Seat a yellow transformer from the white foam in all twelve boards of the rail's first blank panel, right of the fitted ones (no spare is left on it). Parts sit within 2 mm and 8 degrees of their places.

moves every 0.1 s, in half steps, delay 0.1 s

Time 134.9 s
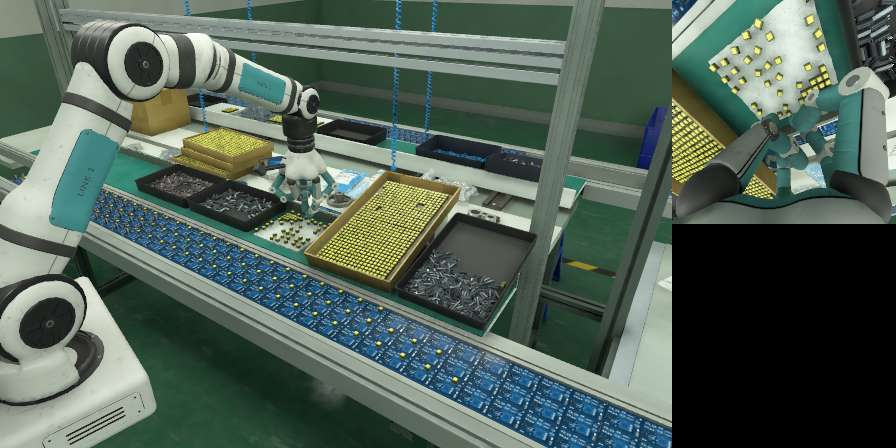C529 R482628500500600499550501587030t500528600i526491609m508512647r484521608l486496647e428529422

hold
hold
hold
hold
hold
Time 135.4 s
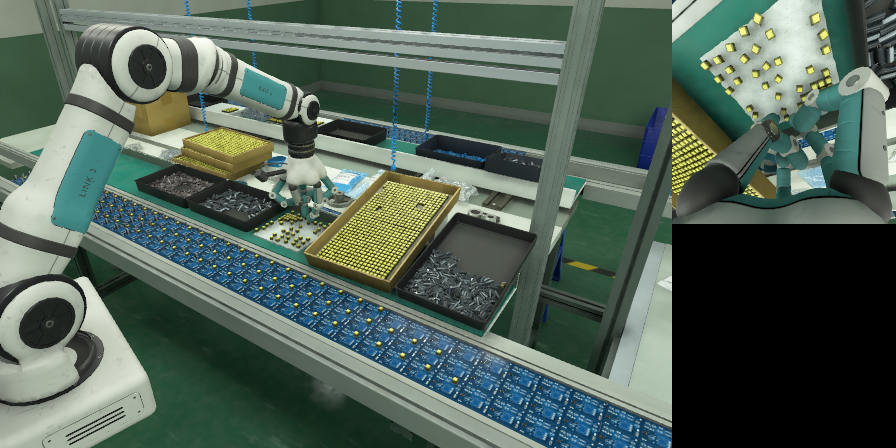C529 R482630500500600500547500588030t500528600i526491609m508512647r484521608l486496647e428529422

hold
R501498496
hold
hold
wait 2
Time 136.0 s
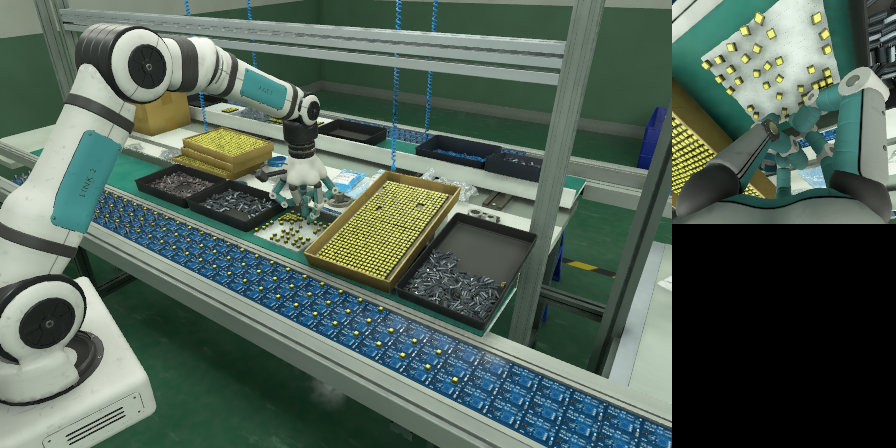C529 R482630500500600500547500588030t500528600i526491609m508512647r484521608l486496647e428529422

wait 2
R499502498
R499508498
R499514498
R499514498
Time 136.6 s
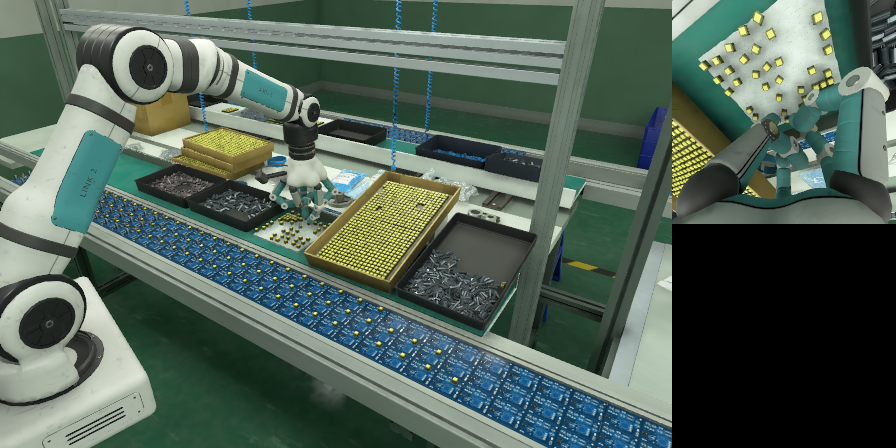C529 R482632500500600500547500588030t500528600i526491609m508512647r484521608l486496647e429529422

R499510496
R499506496
hold
R501500498
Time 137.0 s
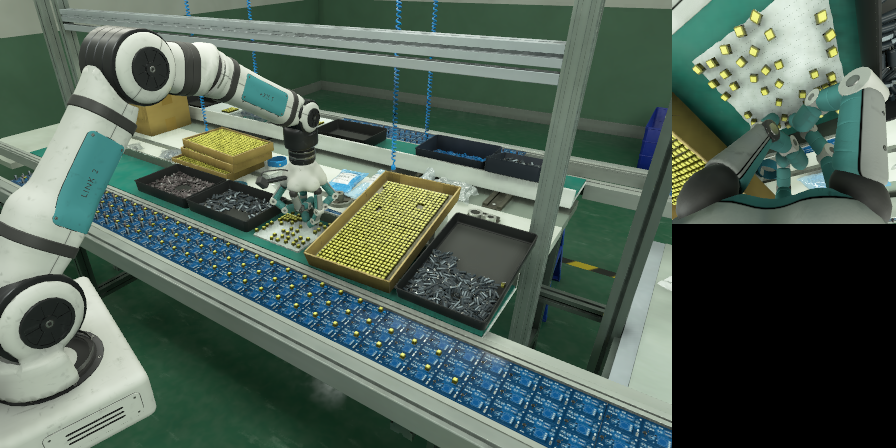C529 R482634500500600500547500588030t500528600i526491609m508512647r484521608l486496647e429530423

hold
hold
hold
hold
R499498498500498500500
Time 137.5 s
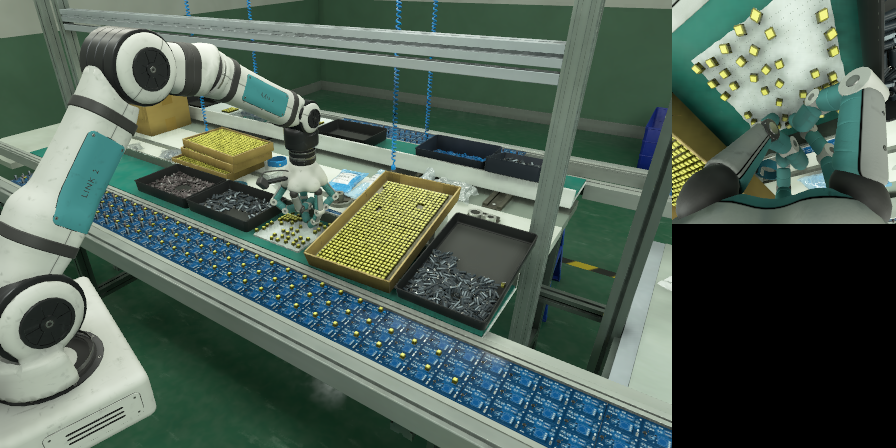C529 R483635500500600500547500588030t500528600i526491609m508512647r484521608l486496647e429530423

R499498498500496500500
hold
hold
hold
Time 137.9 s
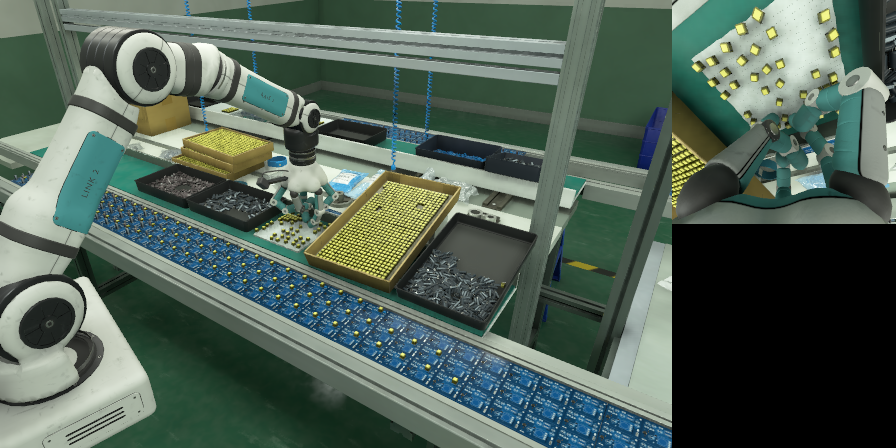C529 R483635500500600500545500589030t500528600i526491609m508512647r484521608l486496647e429530423

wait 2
Rm499498500l502500500
hold
R499496498
hold
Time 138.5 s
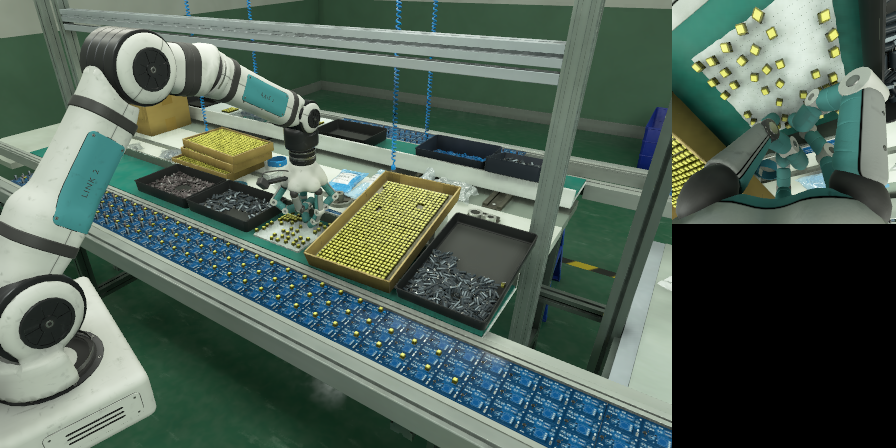C529 R483635500500600500545500589030t500528600i526491609m508511647r484521608l487496647e429530423

hold
hold
hold
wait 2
R499492498
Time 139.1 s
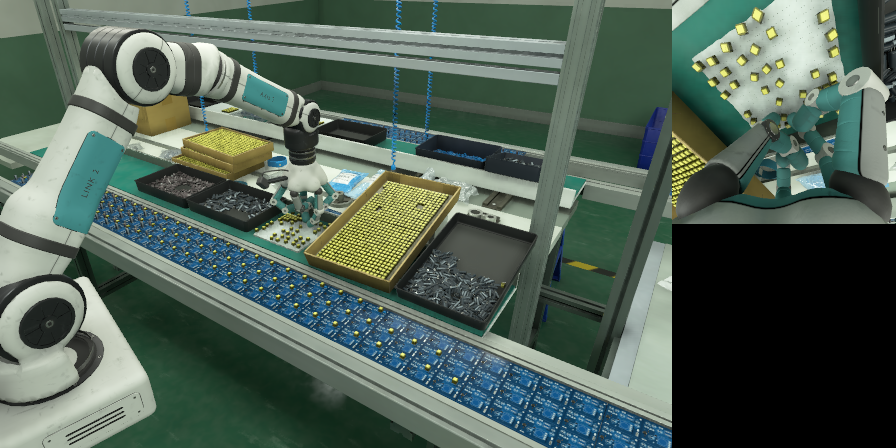C529 R483634500500600500545500589029t500528600i526491609m507510647r484521608l488496647e429530423

R499486498
R499476498
R499470498
R499468498
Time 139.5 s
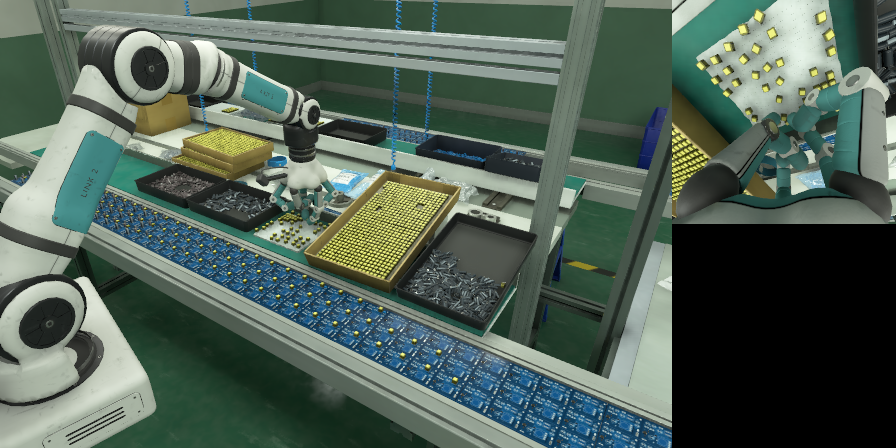C529 R482632500500600500545500589029t500528600i526491609m507510647r484521608l488496647e429529423

R499474498
R499484498
hold
hold
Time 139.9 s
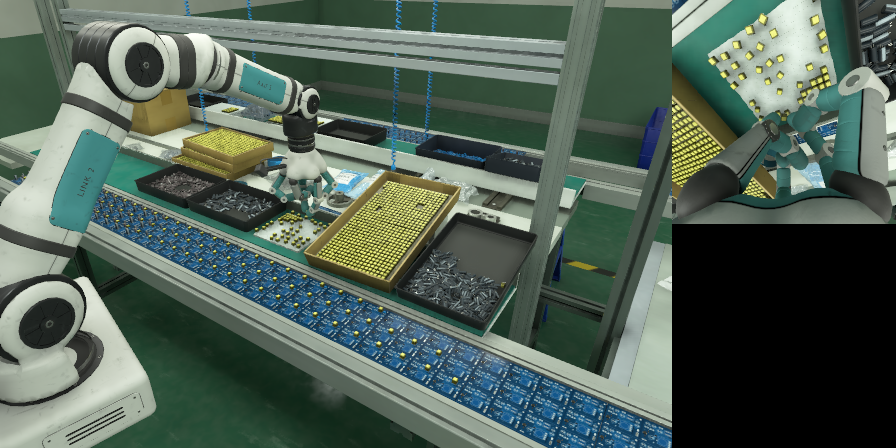C529 R482627500500600500545500589029t500528600i526491609m507510647r484521608l488496647e428528421

hold
hold
R499488488500508500500
R496480476500516500500
R492480446500520500500
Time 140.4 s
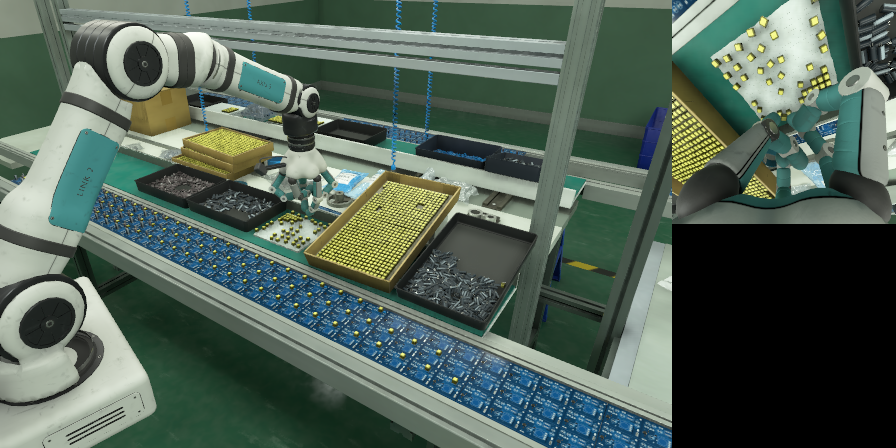C529 R482626499500600500549500587029t500528600i526491609m507510647r484521608l488496647e428528421

R488490416500520500500
R486494398502520499500
R486496392500520500500
R491496389498520501500
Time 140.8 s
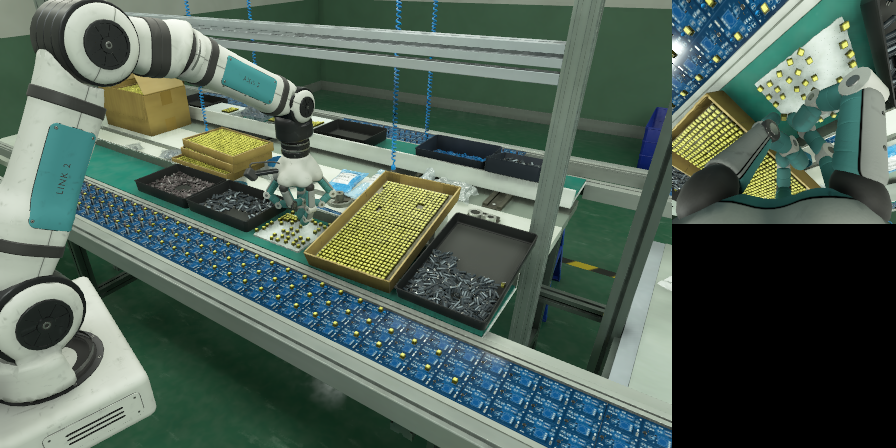C529 R480624481500600501561499579029t500528600i526491609m507510647r484521608l488496647e423520410

R502498388498520501500
R515500391500520500500
R528500393500520500500
R544500400498520501500
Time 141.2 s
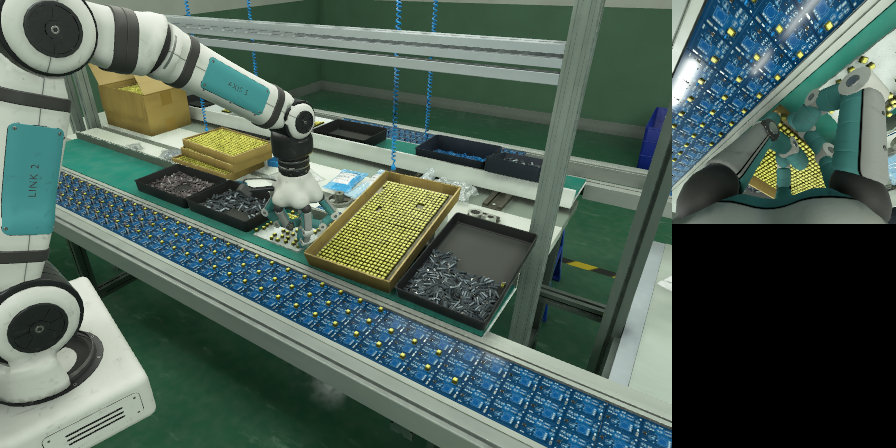C529 R482624458500600501572499569029t500528600i526491609m507510647r484521608l488496647e417514397

R558500404498520501500
R568502412498520501500
R574502419500522500500
R579502421500522500500
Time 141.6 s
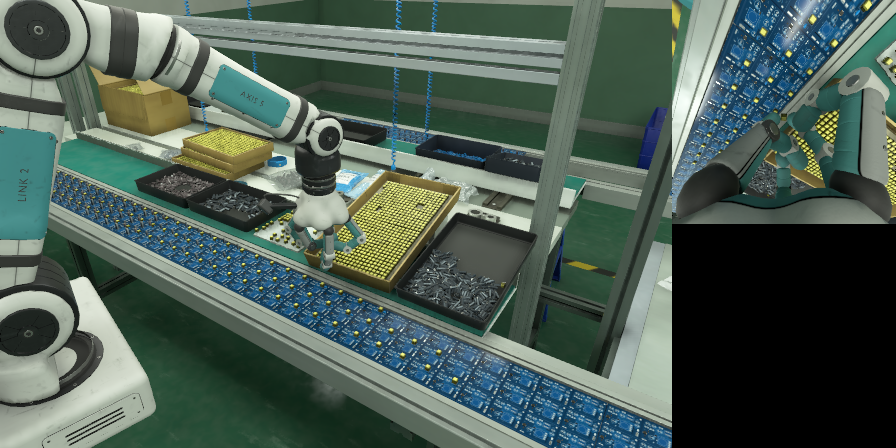C529 R495624439500600500582500557029t500528600i526491609m507510647r484521608l488496647e419513391

R579502421498520499500
R579502421498520499500
R579500421499520498500
R579502421499520498500
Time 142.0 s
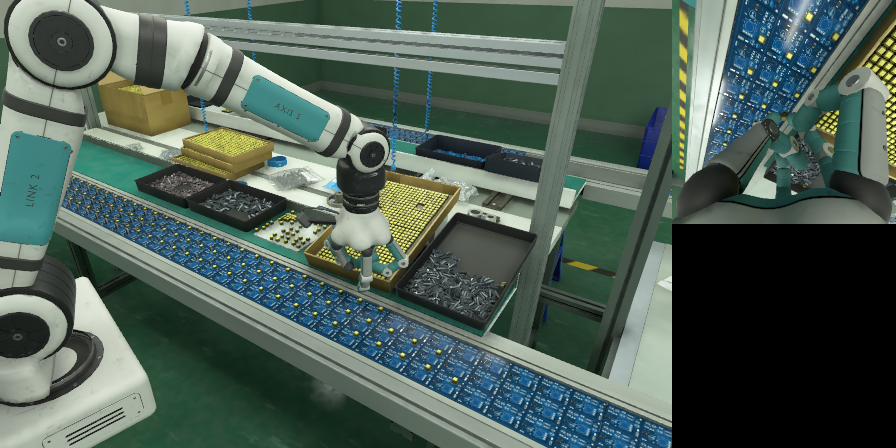C529 R513625423500600500590500544029t500528600i526491609m507510647r484521608l488496647e428515389

R579502421499520498500
R579502421500520500500
R577502422500520500500
R577504422498520499500
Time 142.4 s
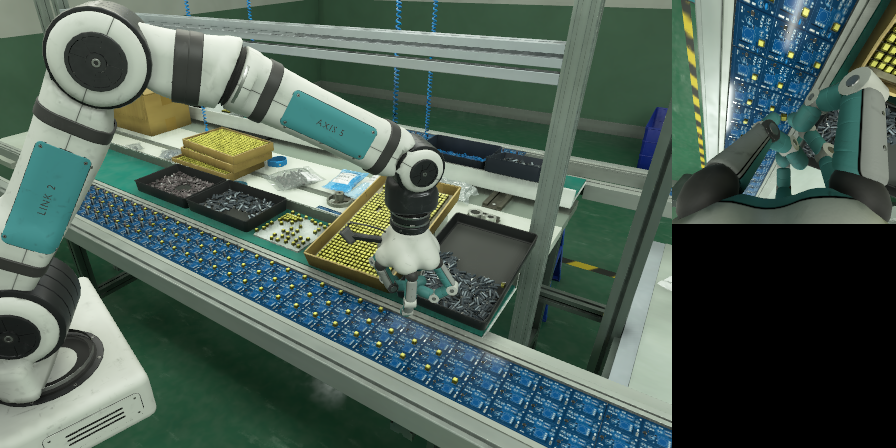C529 R530626406499600501595501530029t500528600i526491609m507510647r484521608l488496647e438520386

R575508424498520499500
R570518430499520498500
R559528441499520498500
R535534466499516498500
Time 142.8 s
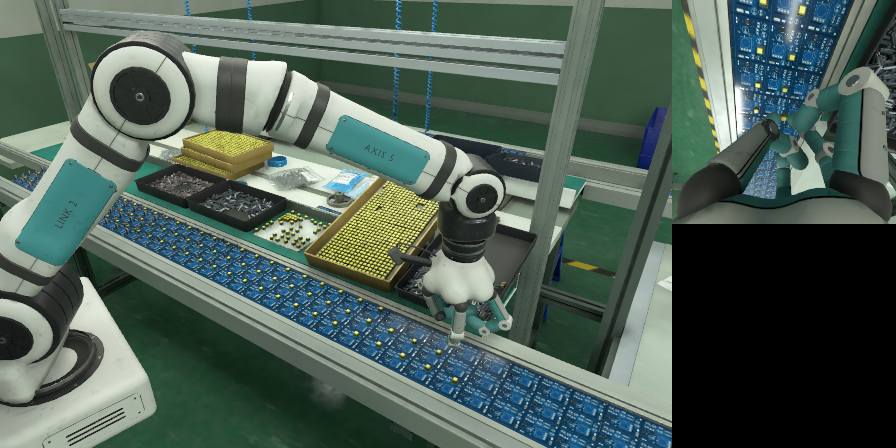C529 R546629391499600500599501515029t500528600i526491609m507510647r484521608l488496647e451528382

R510534489499512498500
R498526501
R498518501
R498510501
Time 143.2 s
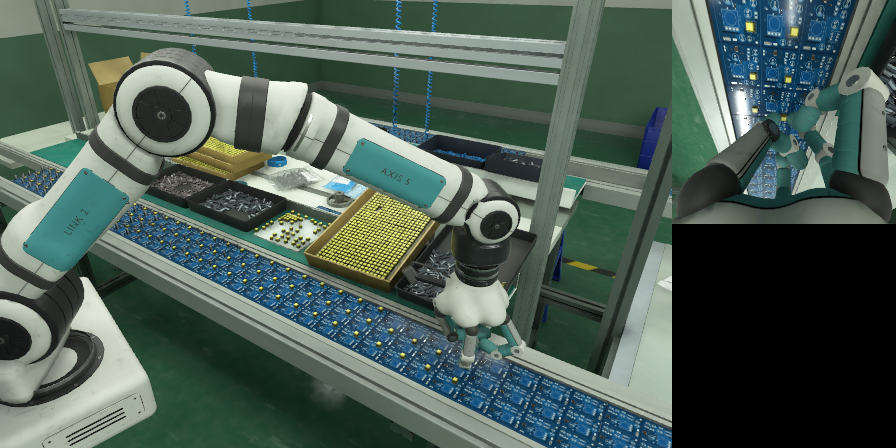C529 R549636389500600500600500508029t500528600i526491609m507510647r484521608l488496647e456532381

R498506499
R498502501
hold
hold
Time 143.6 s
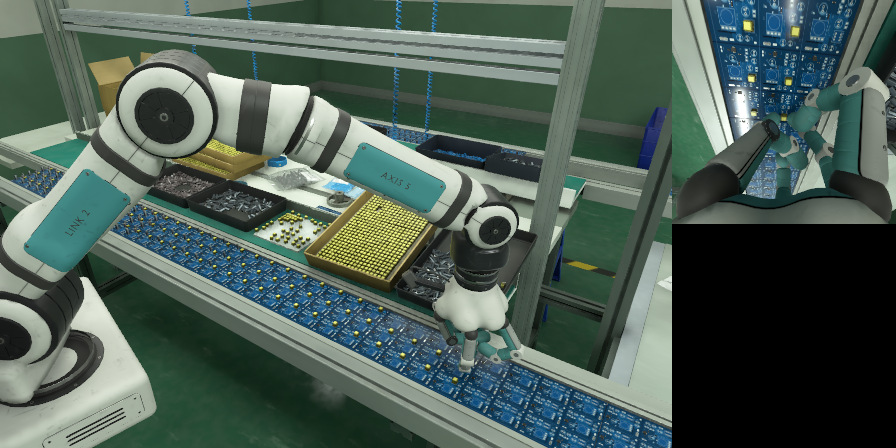C529 R549637389500600500600500508029t500528600i526491609m507510647r484521608l488496647e457532381

hold
R498498499
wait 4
R498498501
hold
R496498501
hold
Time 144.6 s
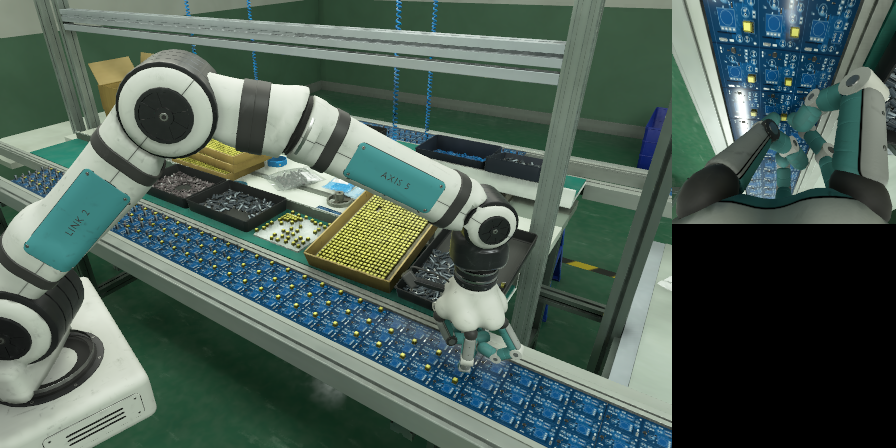C529 R549637389500600500600500508029t500528600i526491609m507510647r484521608l488496647e456532381

R498498501
hold
hold
hold
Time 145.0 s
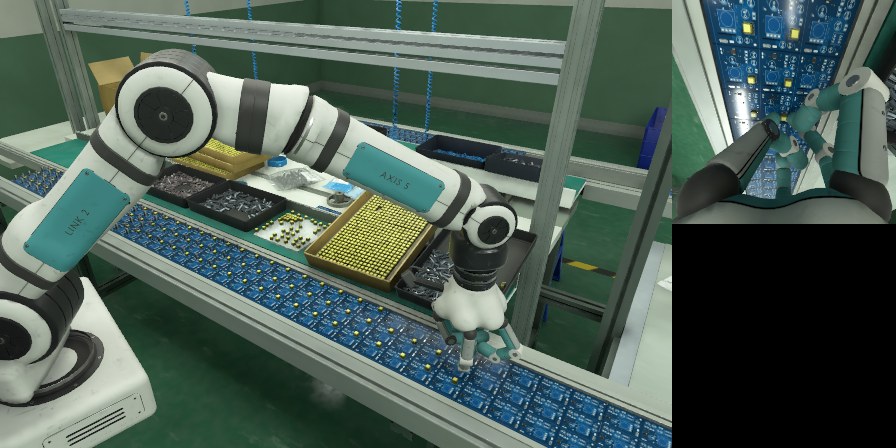C529 R549637389500600500600500508029t500528600i526491609m507510647r484521608l488496647e456532381

hold
hold
R498498501500498500500
R498498501500496500500
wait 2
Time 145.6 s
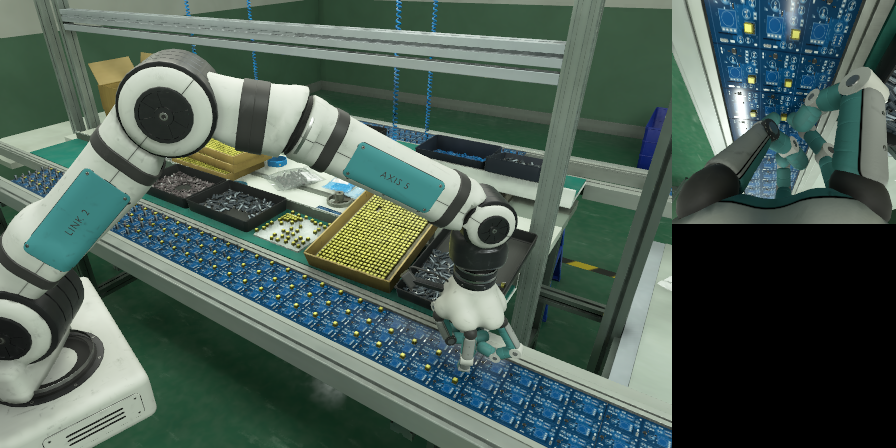C529 R549637389500600500599500510029t500528600i526491609m507510647r484521608l488496647e456532381

hold
hold
hold
R499500498500502500500
R499500498500504500500
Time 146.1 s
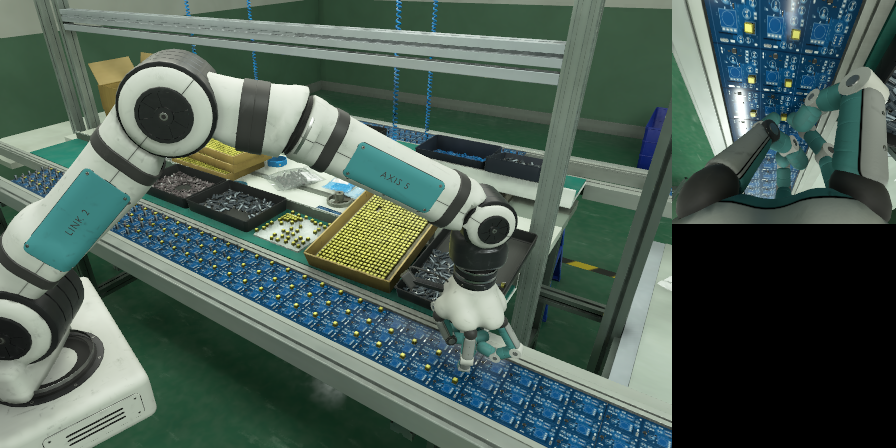C529 R549637389500600500599500510029t500528600i526491609m507510647r484521608l488496647e456532381

hold
hold
hold
hold
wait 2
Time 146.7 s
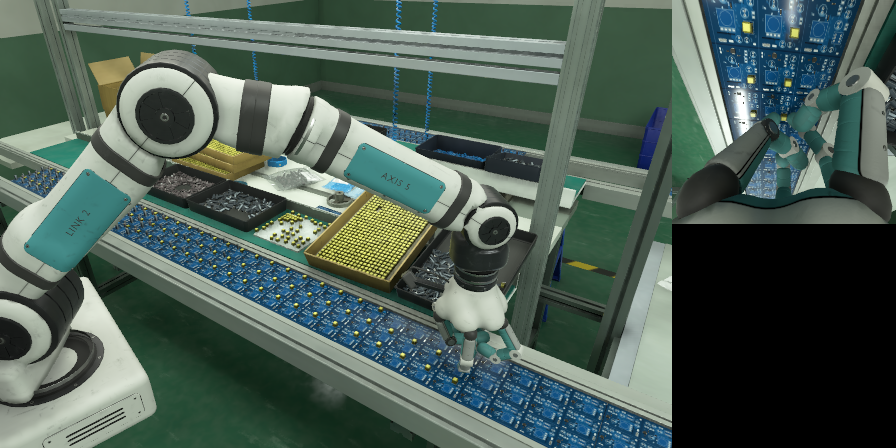C529 R549638389500600500600500508029t500528600i526491609m507510647r484521608l488496647e457532381

hold
hold
R498496499500498500500
R498496501500496500500
R498498501
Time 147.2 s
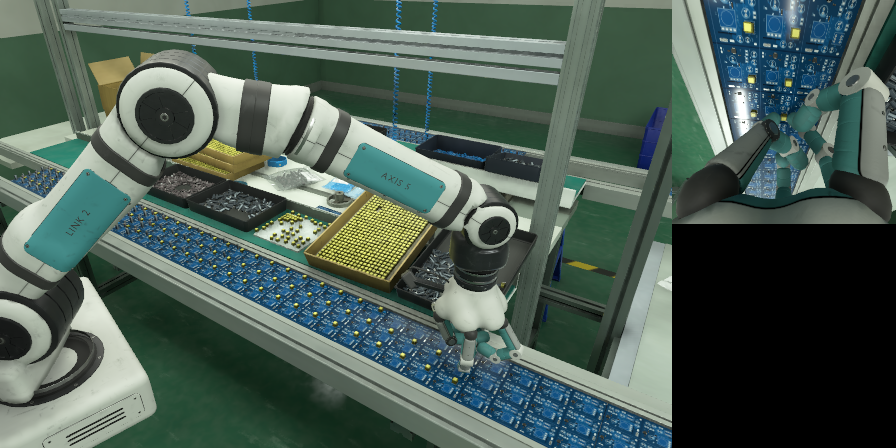C529 R549637389500600500600500509029t500528600i526491609m507510647r484521608l488496647e457532381

hold
hold
hold
hold
Rm501501500l498500500
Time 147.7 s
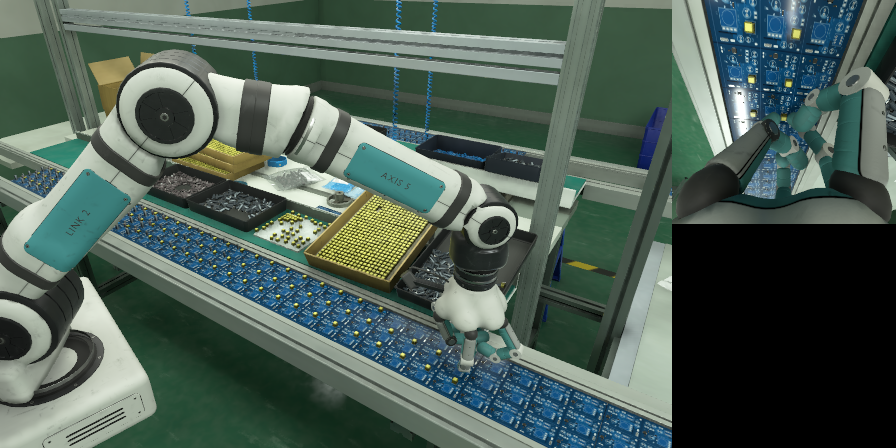C529 R549638389500600500599500510029t500528600i526491609m507510647r484521608l488496647e457532381

hold
hold
hold
hold
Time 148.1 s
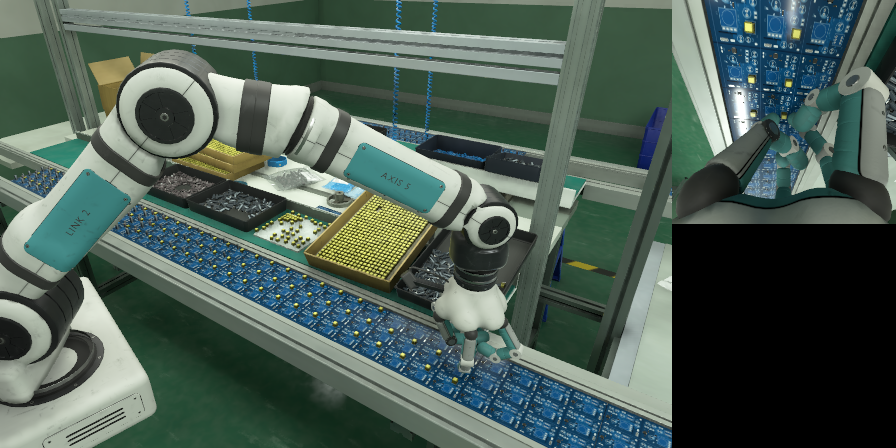C529 R549638389500600500599500510030t500528600i526491609m508511647r484521608l487496647e457532381

hold
hold
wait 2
R498482499
R494464502500498500500
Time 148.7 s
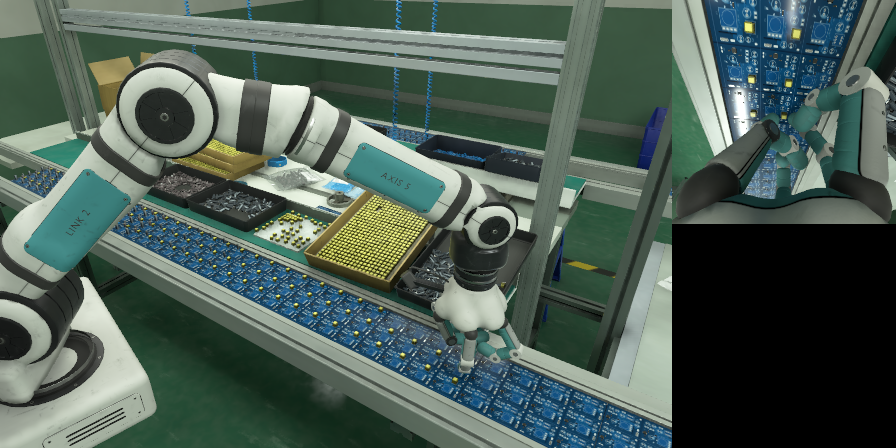C529 R549638389500600500599500510030t500528600i526491609m508511647r484521608l486496647e457532381

R478452518499490498500
R457450540499484498500
R437460560499482496500
R426476571499484498500
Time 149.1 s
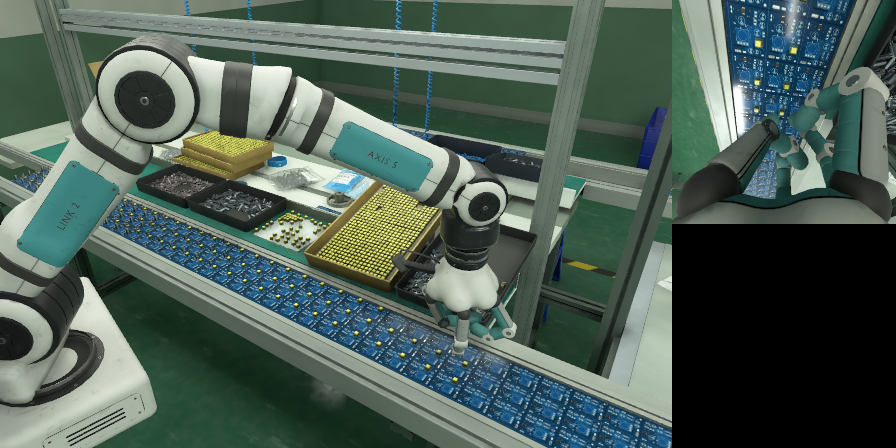C529 R544629393501600500599499516030t500528600i526491609m508511647r484521608l486496647e450527382

R419488577499482498500
R419494577499482498500
R418496575499482498500
R418496575499482498500
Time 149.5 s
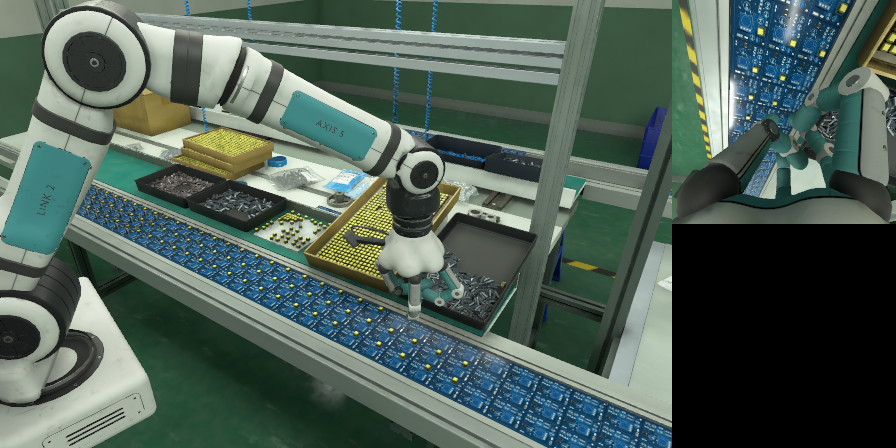C529 R528626408503600499596497529030t500528600i526491609m508511647r484521608l486496647e437519386

R419494577499482498500
R419494577500482500500
R420496575500482500500
R420496575500482500500
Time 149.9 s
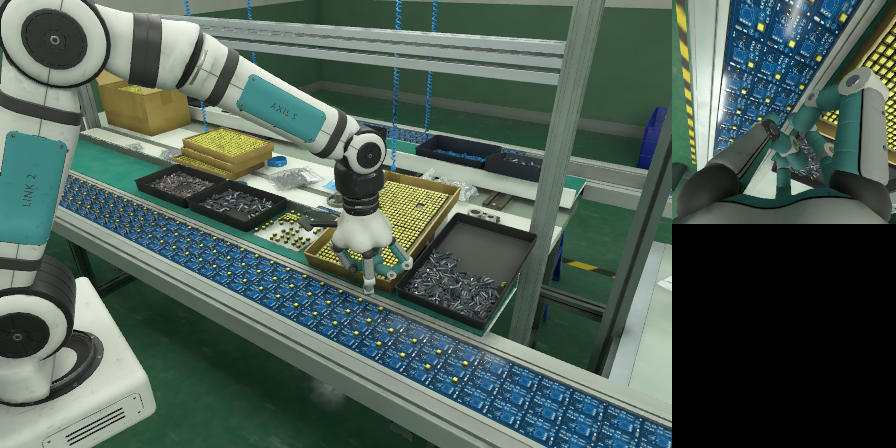C529 R510625425505600499591496542030t500528600i526491609m508511647r484521608l486496647e425514389

R420494575501484498500
R421494577501484498500
R424496580502482499500
R431496584502482499500
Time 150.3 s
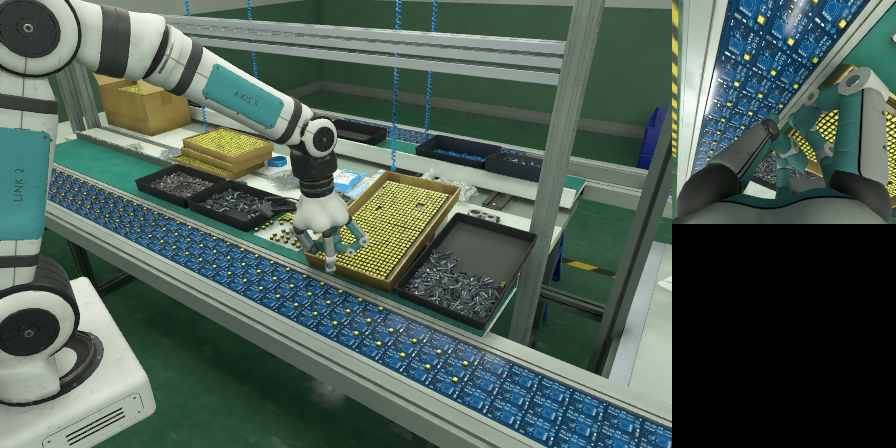C529 R493624441508600499585494553030t500528600i526491609m508511647r484521608l486496647e416512390

R441496590502482499500
R453496597501482498500
R469498601501482498500
R482498606502482499500
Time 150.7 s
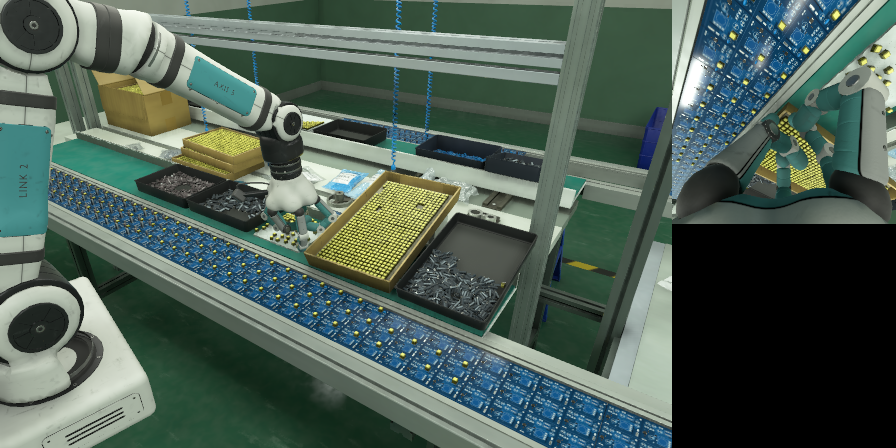C529 R480624460509600500577493564030t500528600i526491609m508511647r484521608l486496647e414512395

R493500607502482499500
R501502607501482498500
R504508600501482498500
R504516586503482497500
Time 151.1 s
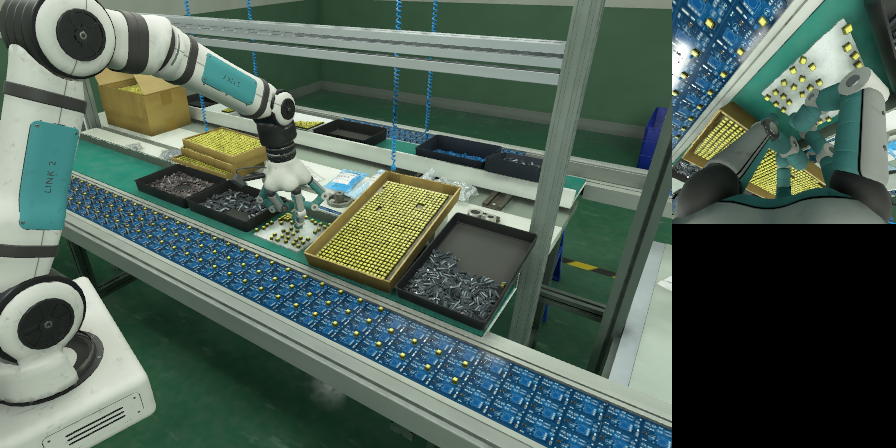C529 R477624484510599501567492573030t500528600i526491609m508511647r484521608l486496647e418517408

R501526551503486497500
R500528516502490499500
R500518500502494499500
hold
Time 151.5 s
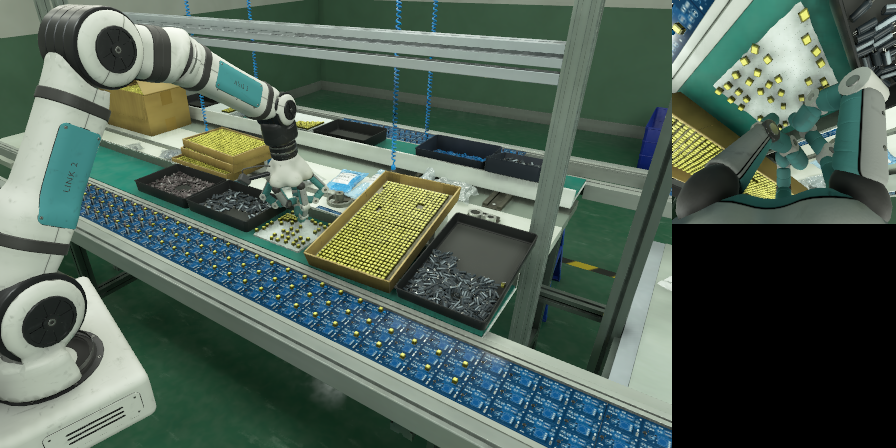C529 R478630496511599503559491580030t500528600i526491609m508511647r484521608l486496647e422523416

hold
hold
hold
hold
R501498498
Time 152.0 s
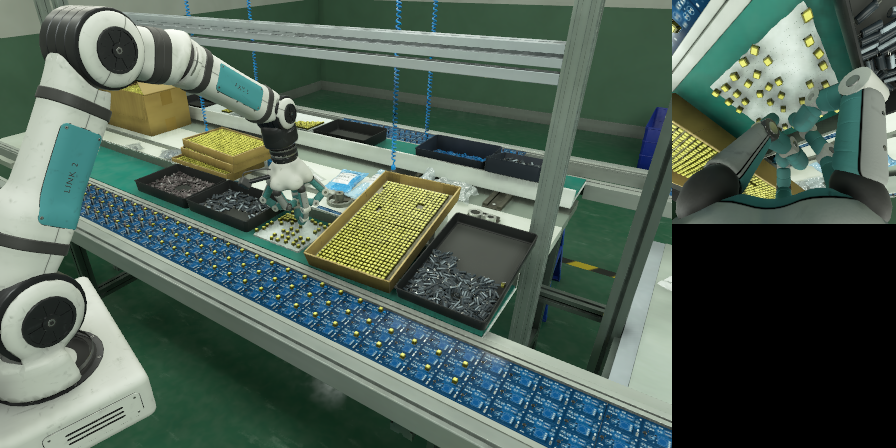C529 R478631496512599504558490581030t500528600i526491609m508511647r484521608l486496647e422523416

R501498496
R501498496
hold
hold
hold
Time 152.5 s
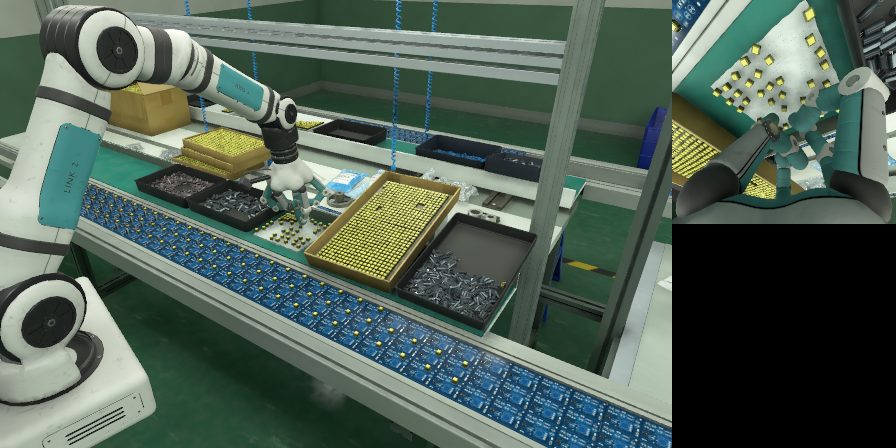C529 R478631496512599504558490581030t500528600i526491609m508511647r484521608l486496647e422523416

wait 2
R499504498500498500500
R499508498500496500500
R499512498
R499512496t500499501
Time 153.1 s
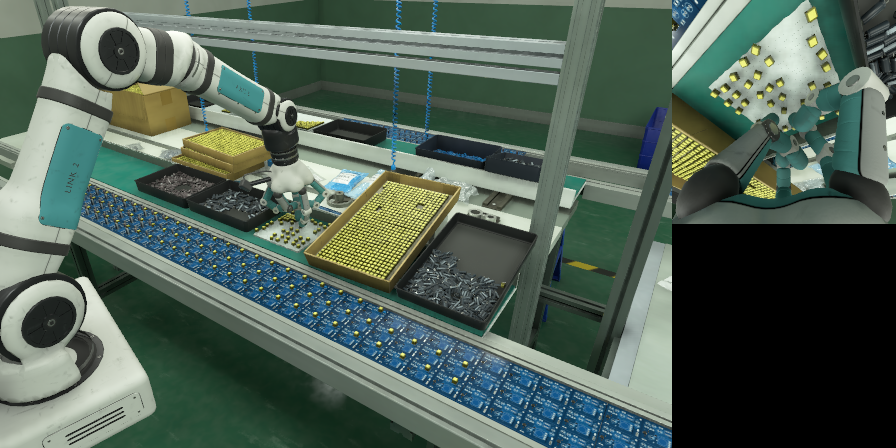C529 R478632496512599504557490582030t500528600i526491609m508511647r484521608l486496647e422523417

R499512496
R499508498
hold
Rt500500499
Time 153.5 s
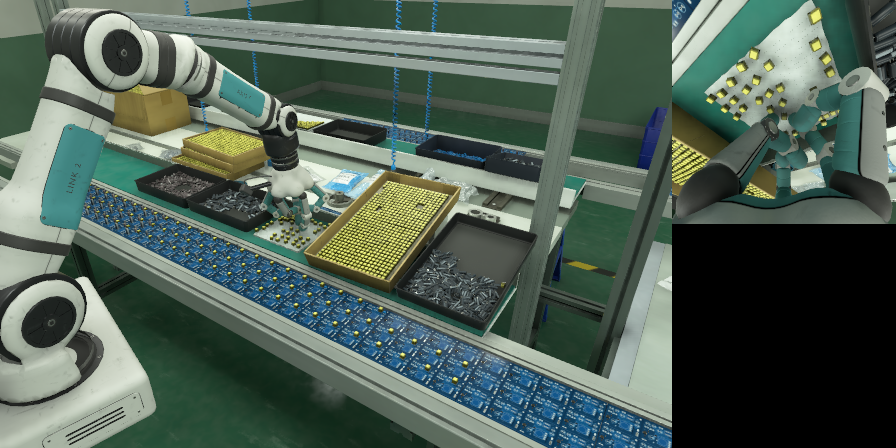C529 R478635496511599504557490582029t500527601i526491609m508511647r484521608l486496647e423524418

hold
Rt500501498
hold
Rt500501500
hold
Rt500499501
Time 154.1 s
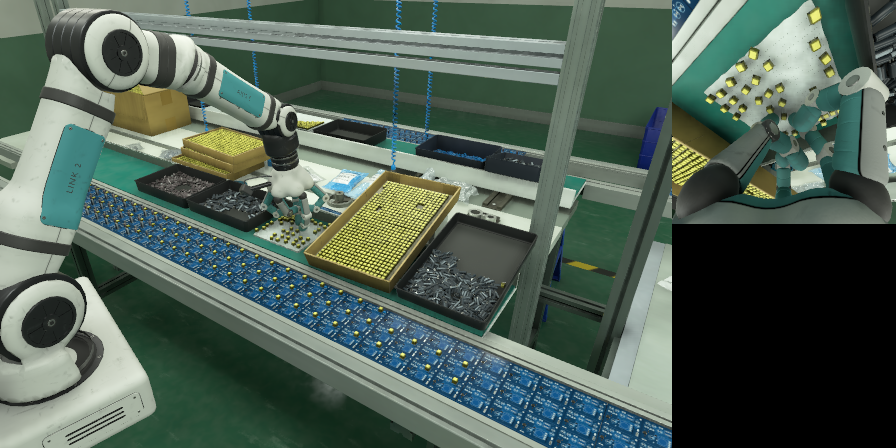C529 R478635496512599504557490582029t500527600i526491609m508511647r484521608l486496647e423524418

Rt500499501m499499500l501500500
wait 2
Rt500500499l501500500
Rm499499500l501500500
hold
Rl501500500
Rt500500499m499499500
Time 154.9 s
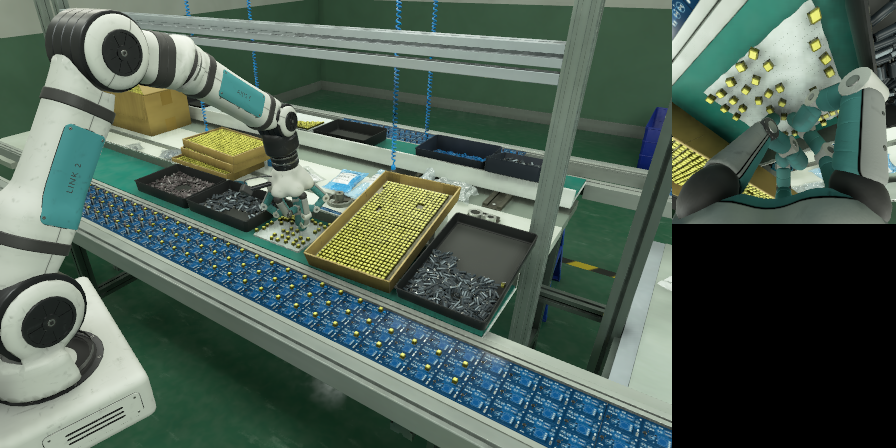C529 R478635496512599504557490582028t500527600i526491609m507510647r484521608l488496647e423524418

Rt500499500
hold
Rt500499500
Rt500500499m499499499
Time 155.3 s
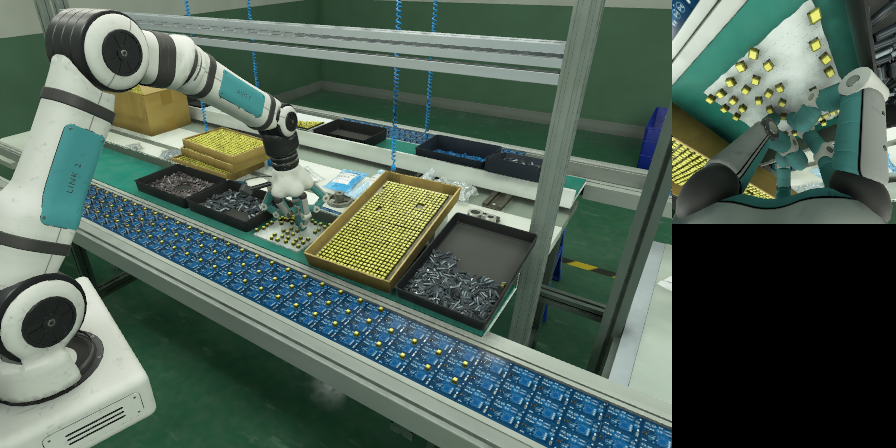C529 R478635496512599504557490582027t500527600i526491609m506509647r484521608l488496647e423524418

Rt500501498m499498499
Rm501501500
Rm501501500l502501499
Rt500501501
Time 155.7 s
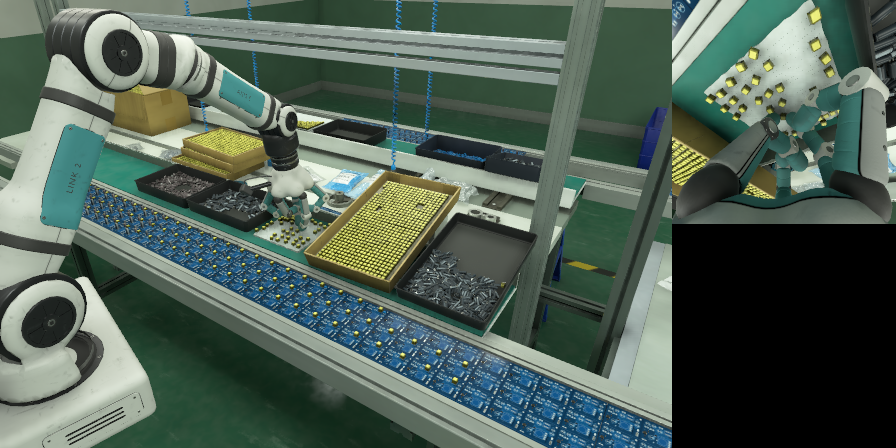C529 R478635496512599504557490582027t500527598i526491609m506508647r484521608l488496647e423524418

Rm500501500l501501499
Rt500500501
Rt500499501
hold
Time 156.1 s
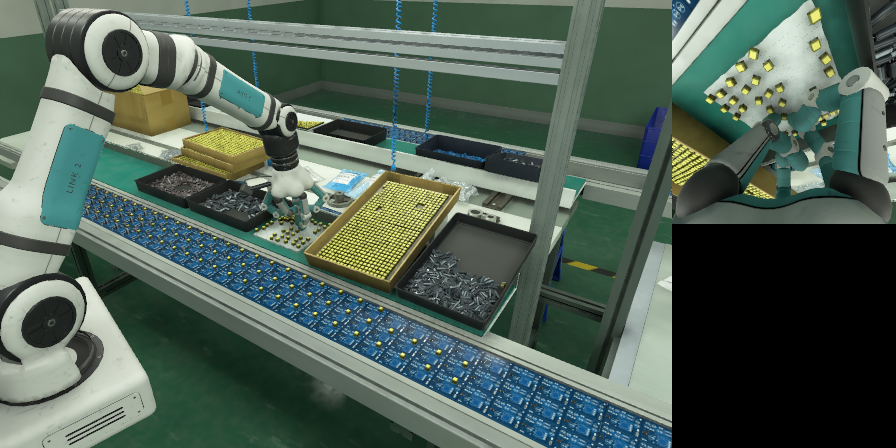C529 R478635496511599504557490582029t500528599i526491609m507510647r484521608l489497646e423524418

hold
hold
Rt500500499
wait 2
Rt500501501
hold
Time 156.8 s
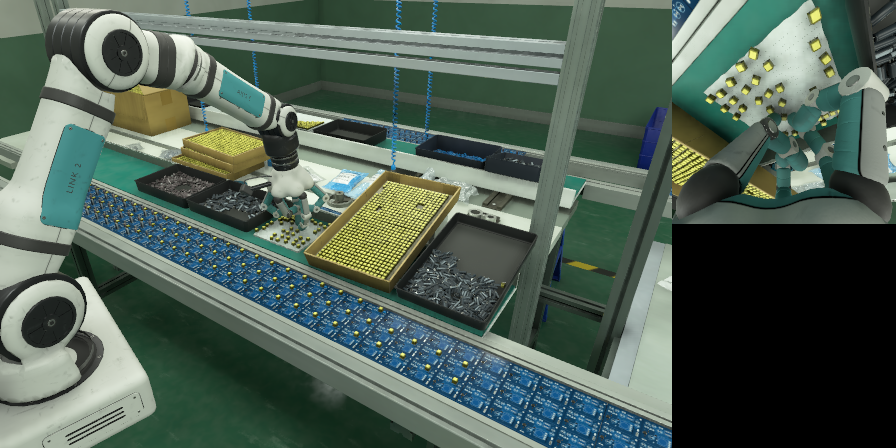C529 R478635496512599504557490582028t500527599i526491609m507510647r484521608l489497646e423524418

hold
R499492498
R499486498
R499476498
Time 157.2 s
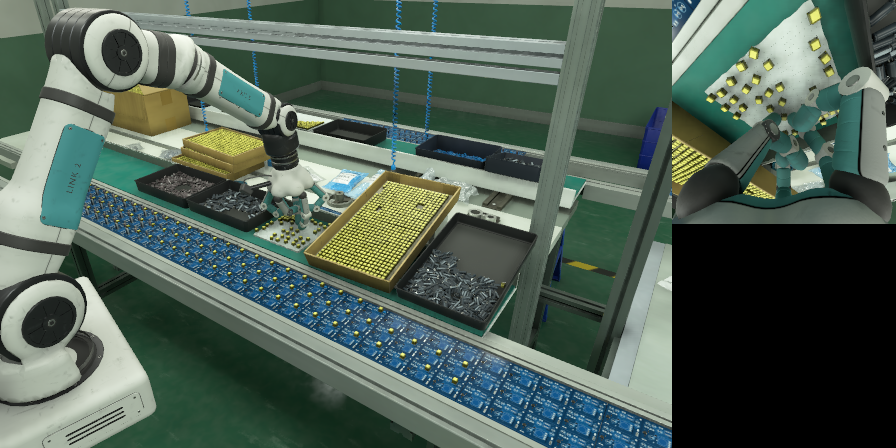C529 R478634496512599504557490582029t500528600i526491609m507510647r484521608l489497646e423524418

R499470496
R499468496
R499474498
R499484498
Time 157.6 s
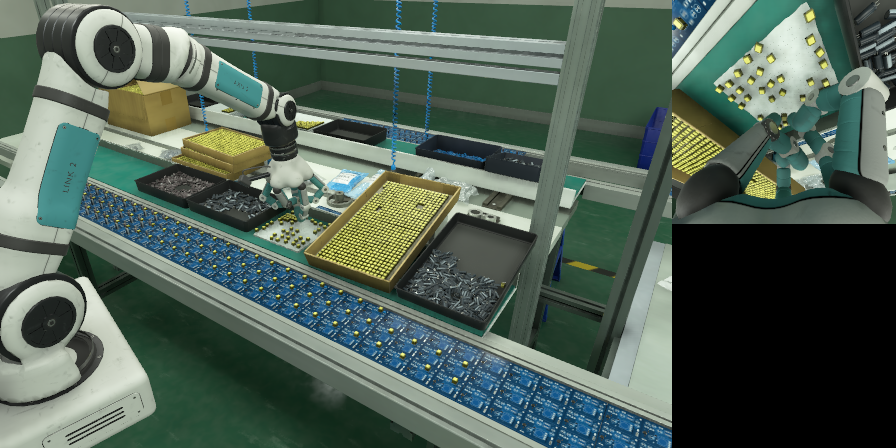C529 R478628496512599504557490582029t500528600i526491609m507510647r484521608l489497646e421522416

hold
hold
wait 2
R501488489500492500500
R500480477500486500500
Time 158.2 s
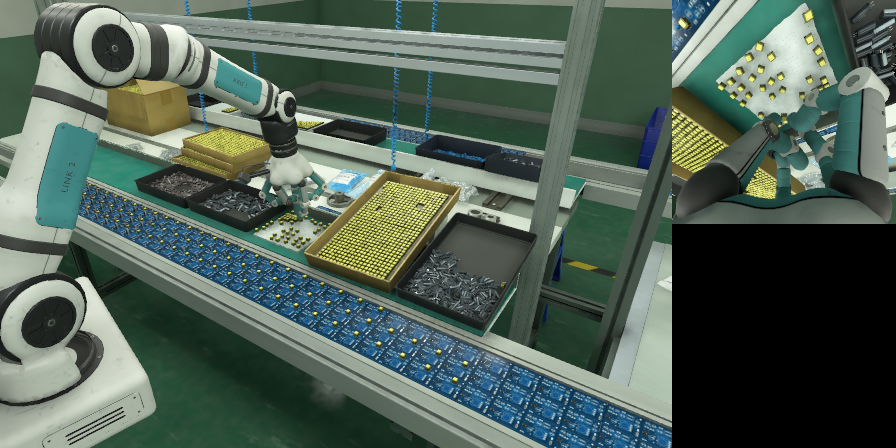C529 R478627496511599504557490582029t500528600i526491609m507510647r484521608l489497646e421522415

R498482447502484499500
R497490418500484500500
R498494397500484500500
R498496391500484500500
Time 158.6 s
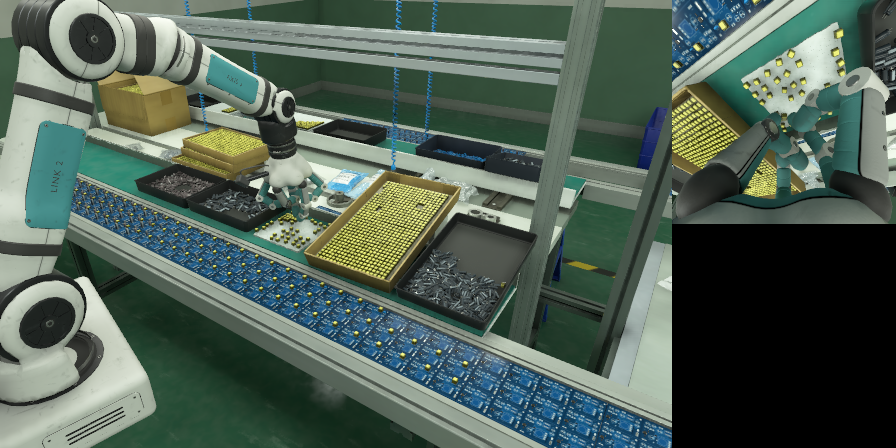C529 R478624486511599505548490587029t500528600i526491609m507510647r484521608l489497646e418517407

R506498389500484500500
R517500392498484501500
R533500396498484501500
R546500401498484501500
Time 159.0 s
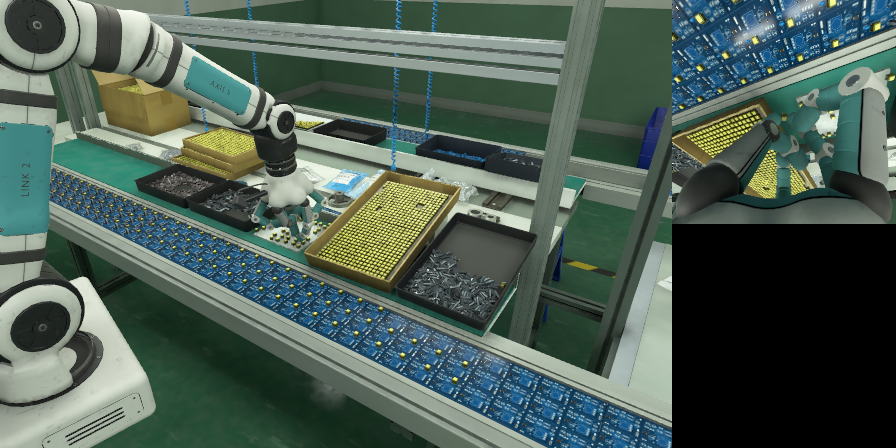C529 R480624463510599507537490593029t500528600i526491609m507510647r484521608l489497646e413512394

R560502408500484500500
R571504415500484500500
R579504423498484499500
R583504429498484499500
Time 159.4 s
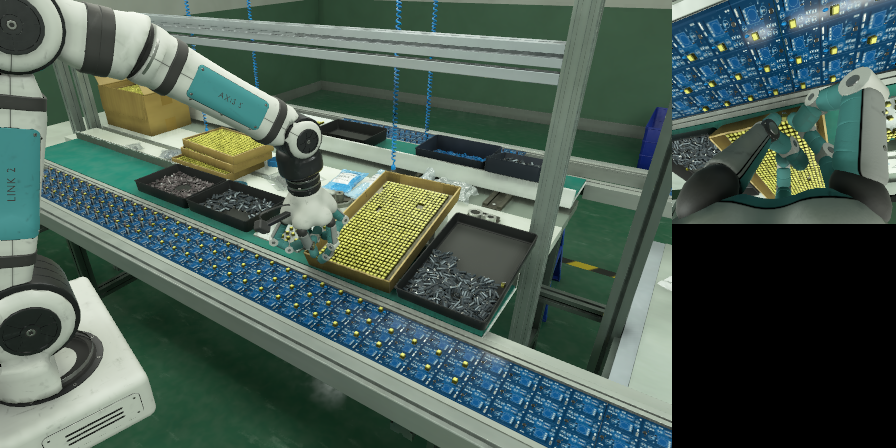C529 R492625444509599509525489596029t500528600i526491609m507510647r484521608l489497646e414511388

R583504431500484500500
R583504429500484500500
R583506429499484498500
R583510431499484498500
